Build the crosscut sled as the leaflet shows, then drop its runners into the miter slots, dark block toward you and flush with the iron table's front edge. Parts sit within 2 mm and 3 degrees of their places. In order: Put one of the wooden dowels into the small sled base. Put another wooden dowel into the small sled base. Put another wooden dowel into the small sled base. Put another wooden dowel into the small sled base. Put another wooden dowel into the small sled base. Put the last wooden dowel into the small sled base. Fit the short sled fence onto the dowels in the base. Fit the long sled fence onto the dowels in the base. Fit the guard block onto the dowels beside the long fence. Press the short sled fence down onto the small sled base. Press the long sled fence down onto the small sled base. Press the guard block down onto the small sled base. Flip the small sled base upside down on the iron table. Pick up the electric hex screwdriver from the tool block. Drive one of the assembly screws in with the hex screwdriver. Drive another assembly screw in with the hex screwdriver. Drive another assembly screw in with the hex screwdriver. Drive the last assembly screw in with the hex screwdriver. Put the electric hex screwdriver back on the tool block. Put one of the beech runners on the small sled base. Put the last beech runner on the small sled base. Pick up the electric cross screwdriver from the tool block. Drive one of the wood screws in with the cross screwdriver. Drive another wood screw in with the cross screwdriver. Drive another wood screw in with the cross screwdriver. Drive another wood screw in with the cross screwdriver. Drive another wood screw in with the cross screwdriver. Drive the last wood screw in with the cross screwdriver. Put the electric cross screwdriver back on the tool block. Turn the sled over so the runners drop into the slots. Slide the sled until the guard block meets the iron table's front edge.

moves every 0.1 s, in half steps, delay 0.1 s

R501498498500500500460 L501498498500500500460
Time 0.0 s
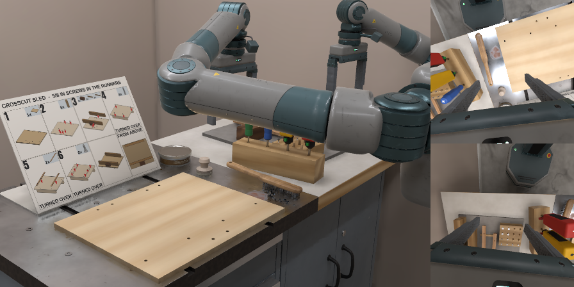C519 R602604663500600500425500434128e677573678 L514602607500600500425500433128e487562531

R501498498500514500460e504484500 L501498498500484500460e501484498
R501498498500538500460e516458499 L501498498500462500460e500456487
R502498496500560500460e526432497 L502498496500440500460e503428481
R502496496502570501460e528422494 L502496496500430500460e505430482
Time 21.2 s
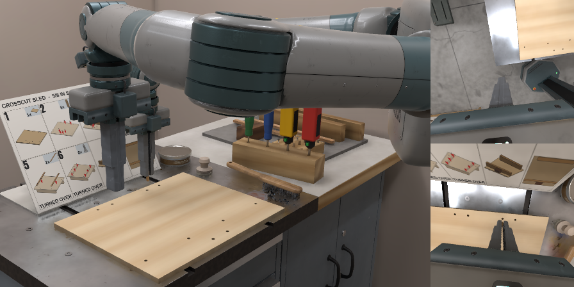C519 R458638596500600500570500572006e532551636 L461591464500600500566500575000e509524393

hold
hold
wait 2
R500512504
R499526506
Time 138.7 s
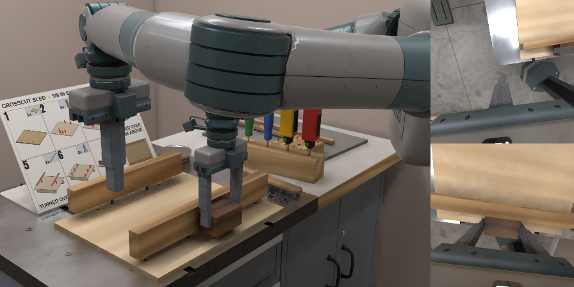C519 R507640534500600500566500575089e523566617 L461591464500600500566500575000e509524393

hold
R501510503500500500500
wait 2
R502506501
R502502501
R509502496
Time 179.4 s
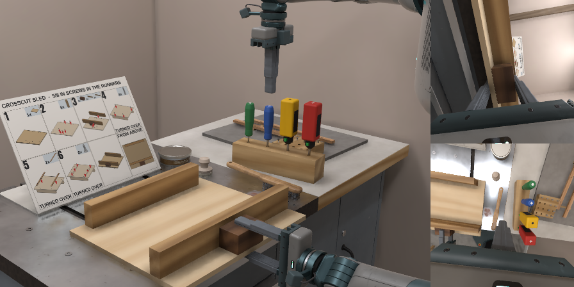C519 R539587615500600500566500575000e612517662 L516645526425500566500400500060e614618417

R453526358
R470544355
R481554356
R488560355
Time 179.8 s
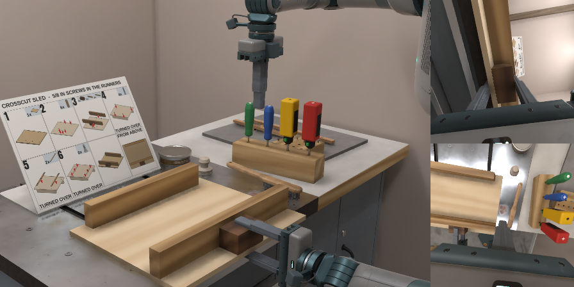C519 R530592591500600501566500575000e587521657 L516645526425500566500400500060e615618417

R490562356e378556427
R490564356e380558417
R490564356e385558408
R489568358e393564401
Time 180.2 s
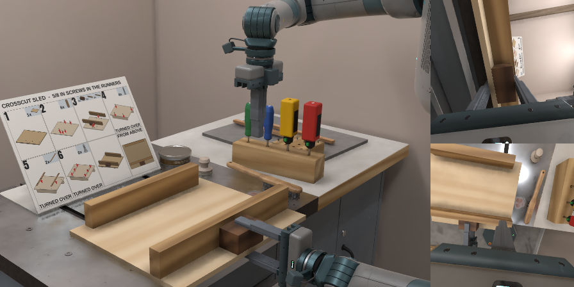C519 R528603566500600501566499575000e565530645 L516645526425500566500400500060e615618417

R487572361e403568395
R485582369
R482590381
R482586402
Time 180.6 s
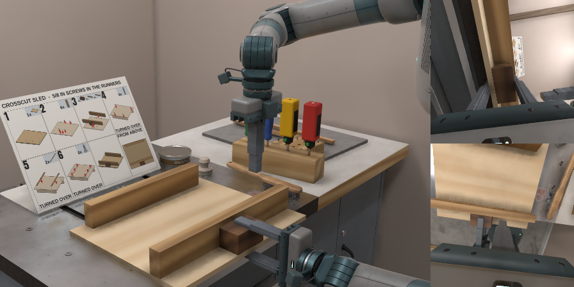C519 R525617543500600501566499575000e548542626 L516645526425500566500400500060e615618418

R484574425
R491546455
R496522480
hold
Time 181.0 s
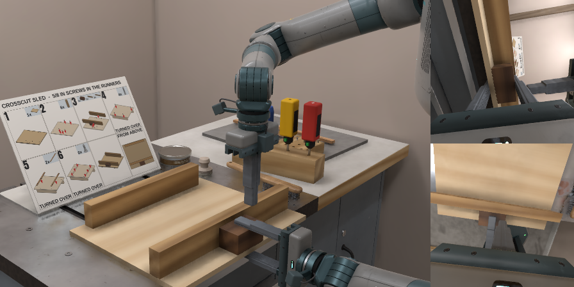C519 R523629530500600500566499575000e541553613 L515645526425500566500400500060e615618417

hold
hold
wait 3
R502498501
hold
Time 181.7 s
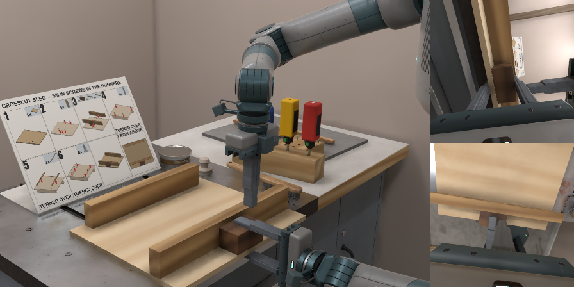C519 R523629530500600500566500575000e541554612 L516645526425500566500400500060e615618417

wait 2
R503498499
hold
R503510499
R503528499
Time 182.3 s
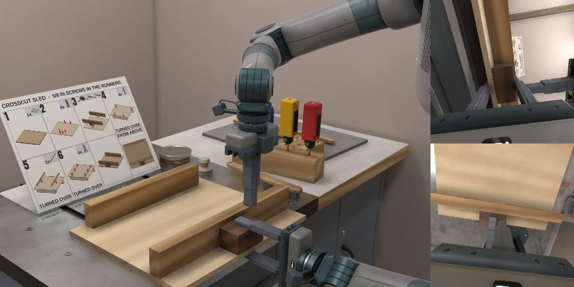C519 R523629530500600500566500575000e541554613 L516645526425500566500400500060e615618417

R503540499
R503542499e507518495
R503534499e504512496
R503528499
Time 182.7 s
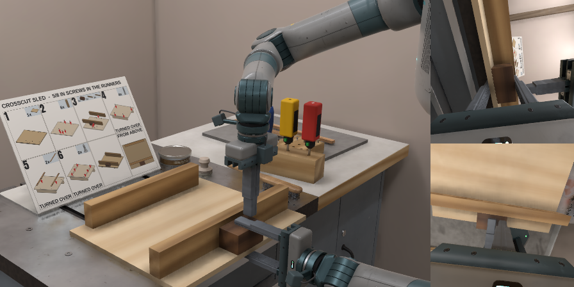C519 R523636530500600500566500575000e542557612 L516645526425500566500400500060e615618418

R503522499
R503520499
R503524499
R503530499
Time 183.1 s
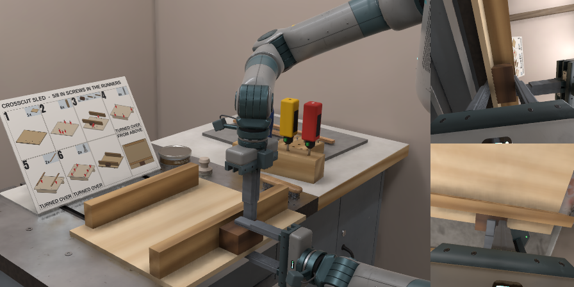C519 R523638530500600500566500575000e543558611 L516645526425500566500400500060e614617418

hold
hold
hold
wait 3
R503530499 L503496499
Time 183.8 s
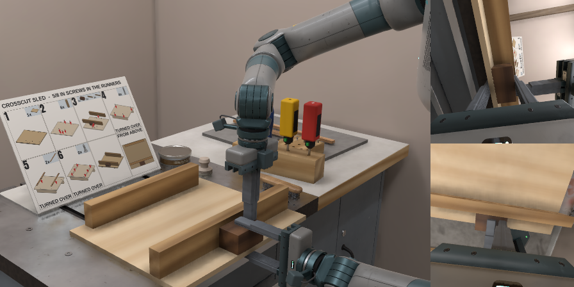C519 R523638530500600500566500575000e543558611 L516645526425500566500400500060e614617418

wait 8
R503528499
R503514499
R503500499
R503482499
R501466498
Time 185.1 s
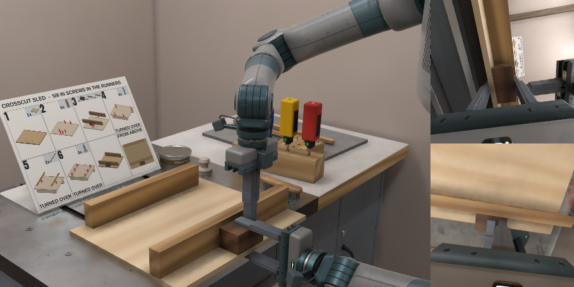C519 R523638530500600500566500575000e543558612 L516645526425500566500400500060e615618418

R499448493
R492446485
R476462468
R460480451e462484452
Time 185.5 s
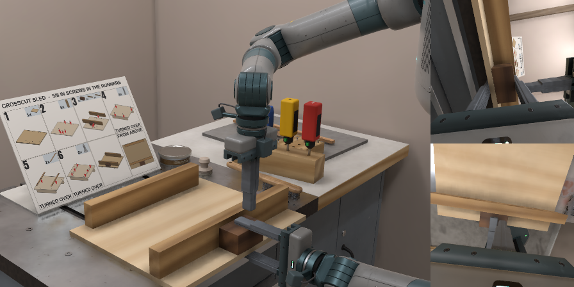C519 R522630529500600500566500575000e541555611 L516645526425500566500400500060e615618418

R453498443
R457508447
R471518463
R487522482
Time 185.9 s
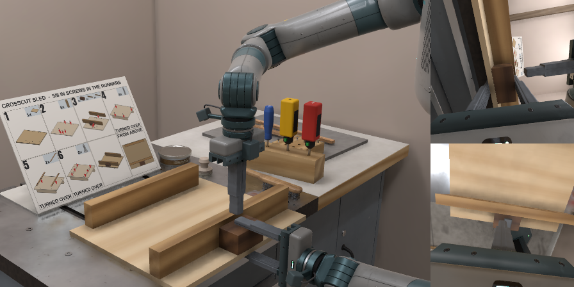C519 R514630520500600500566500575000e535553603 L516645526425500566500400500060e615617418

R498518495
hold
R503502499
hold
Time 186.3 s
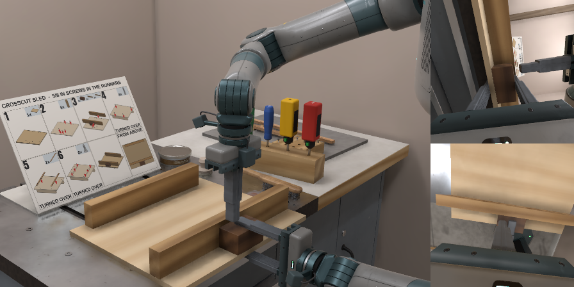C519 R513633519500600500566500575000e535555600 L516645526425500566500400500060e615617417

hold
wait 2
R503512499
R503524499
R503530499
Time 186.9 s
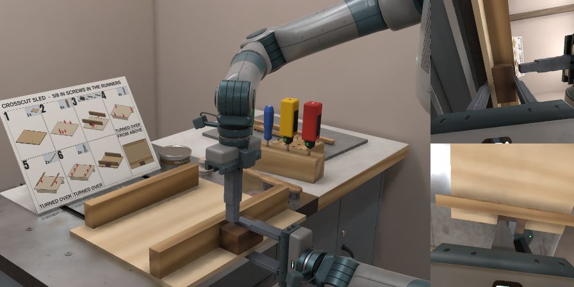C519 R513634519500600500566500575000e535555600 L516645526425500566500400500060e615617418

R500526500
R500522500
R503520499
R504522500
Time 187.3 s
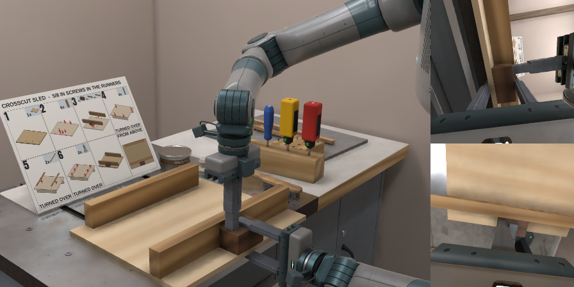C519 R512638519500600500566500575000e536558599 L516645526425500566500400500060e615617417

R504528500
R504532500
R504536500
hold
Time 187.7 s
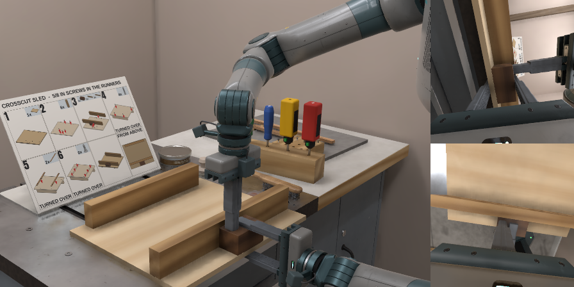C519 R512638519500600500566500575000e536558599 L516645526425500566500400500060e614617418

hold
hold
hold
hold
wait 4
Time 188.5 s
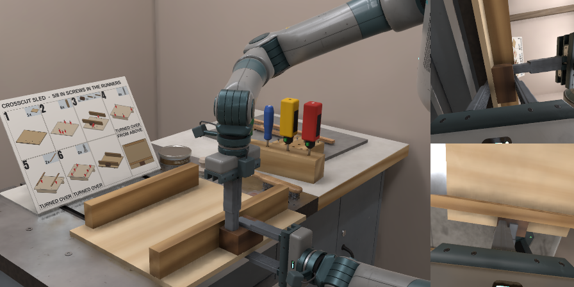C519 R512638519500600500566500575000e536558599 L516645526425500566500400500060e614618418

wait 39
R504518500
R504498500
R504478500
R505456503500500500540
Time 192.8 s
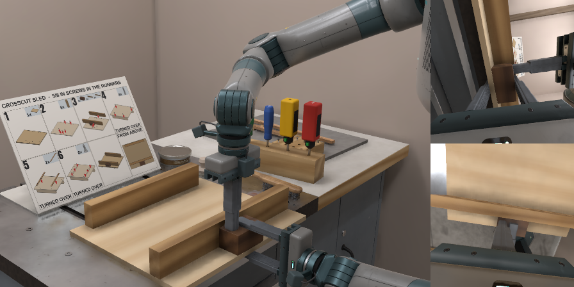C519 R512638519500600500566500575000e536558599 L516645526425500566500400500060e615618418

R509428513499500502540e491456522
R515410532500500500540
R527404567500500500522
R538404598
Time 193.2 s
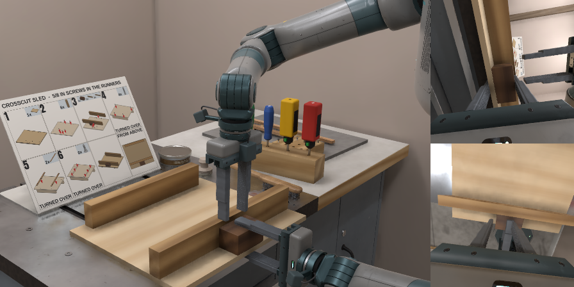C519 R513628521500600500566500575053e535552603 L516645526425500566500400500060e615618418

R546410622
R549412630
R543418636e581430619
R539426641
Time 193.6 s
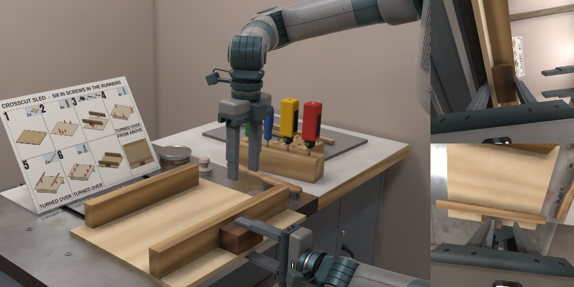C519 R520612540499600499566501575062e543542621 L516645526425500566500400500060e615618418

R533434644
R531442648
R529444651
R527444650e630448584
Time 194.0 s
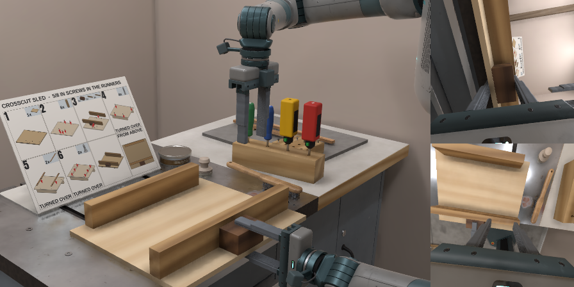C519 R525600564499600499566501575062e561531642 L516645526425500566500400500060e615617418

R528446649e635450575
R531448648e633454560
R542456649e641458553
R551466647
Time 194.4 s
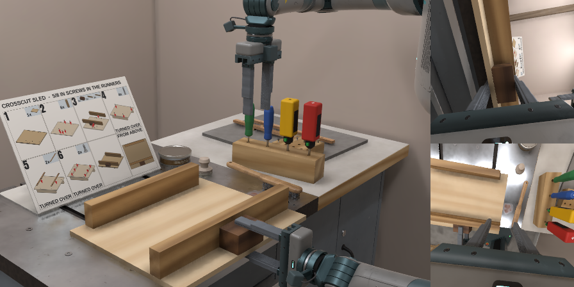C519 R530591591500600499566501575062e585522656 L516645526425500566500400500060e615617418

R566480645
R575488641
R582496640503502499500
R583498633
